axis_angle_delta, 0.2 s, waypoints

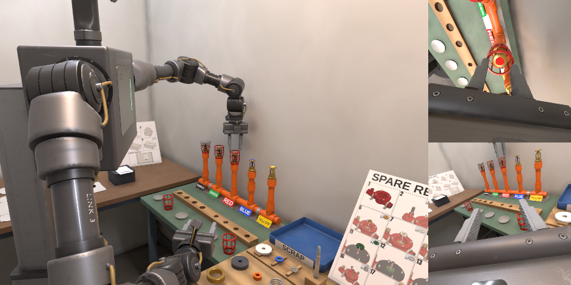R 333 -3 185, 31 95 0, 95 -31 0, 66. L 537 532 279, 1 0 -100, 100 1 1, 38. Base. Camera 268 -837 668, 12 96 -25, 99 -12 1

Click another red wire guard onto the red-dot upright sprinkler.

right position: 0.0 0.0 0.0; rotation: -0.06 -0.64 -0.76 0.1
left position: 0.0 0.0 -0.6; rotation: 0.70 0.71 0.08 0.1
base: 0.0 0.0 0.0
